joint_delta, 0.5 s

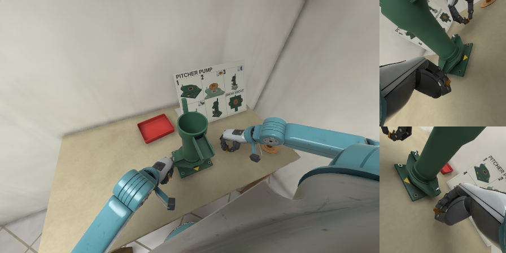R joints -33 65 8 132 40 -44 20, 334 -329 84, 0 0 -100, 94 35 0, 8, tips 14 33 124, 25 55 126, 6 57 125. L joints 23 10 -59 119 7 -83 23, 339 -48 85, 1 -1 -100, -74 67 -1, 9, tips 16 -34 124, 24 -57 125, 7 -59 126. Torso joints 321. Base. Head -28 50. Camera 131 -35 612, 57 -30 -77, -46 -89 0

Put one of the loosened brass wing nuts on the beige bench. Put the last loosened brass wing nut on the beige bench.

R538452399405459574445492t503512496i497492496m500495497 L451533483435465617504491t500492498i500503499m499506497 B500500500
